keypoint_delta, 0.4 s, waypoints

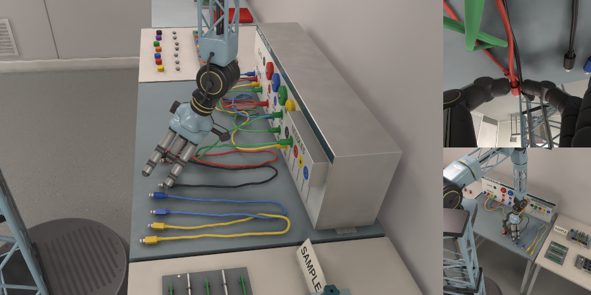R -110 672 825, -41 91 9, -30 -4 -95, 15, tips 0 -21 157, 30 118 163, 0 17 161, -30 121 160. Camera 1566, 2 62 79, 100 -3 0

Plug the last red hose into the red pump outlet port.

R526507582496499487504501514t500503499i500502498m500495497r500500500
